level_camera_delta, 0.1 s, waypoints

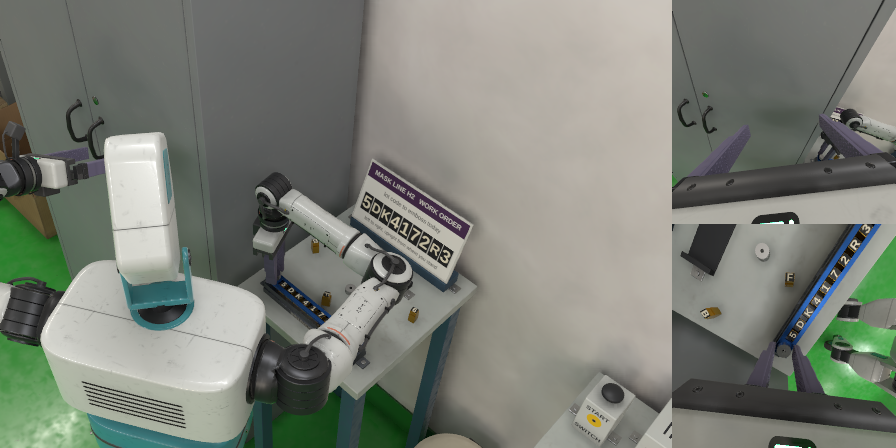R -73 1338 1137, 0 100 0, -34 0 -94, 32. L -404 1001 1134, 57 37 73, 82 -34 -47, 128. Base. Camera 1405, 4 72 70, 100 -5 0

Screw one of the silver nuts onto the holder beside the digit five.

R500500500500450500500 L501500500 B499500500
